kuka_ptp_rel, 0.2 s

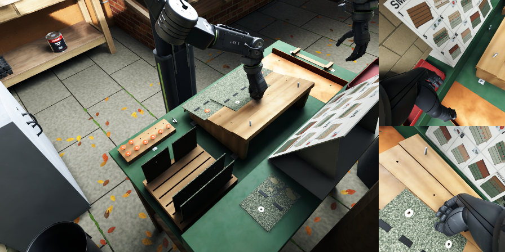R joints 74 21 -116 90 54 -58 87, 463 -46 938, -36 0 -93, 93 0 -36, 9, tips 13 29 104, 20 52 106, 5 50 105, -9 34 52, -18 33 47. L joints 54 33 -46 57 62 -74 -7, 616 280 1036, -34 0 -94, -88 34 32, 60, tips 12 -3 105, 18 -75 105, 3 -76 105, -10 -76 102, -23 -76 91. Torso joints 925. Base. Camera 892 -677 1625, -53 38 -76, 65 75 -8

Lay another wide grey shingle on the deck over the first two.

R: PTP_REL {A1 2.49, A2 1.73, A3 1.06, A4 4.45, A5 1.17, A6 -2.65, A7 0.56}
R: GRIP(9.3)
R: SET_thumb({thumb_x 0.1, thumb_y -1.1, thumb_z 0.0})
R: SET_index({index_x 0.5, index_y -1.0, index_z -0.1})
R: SET_ring({ring_x 0.1, ring_y -0.5, ring_z 2.2})
R: SET_little({little_x 0.4, little_y -0.4, little_z 1.4})
L: PTP_REL {A1 -0.03, A2 0.03, A3 0.01, A4 0.09, A5 -0.01, A6 -0.01, A7 0.04}
L: GRIP(60.0)
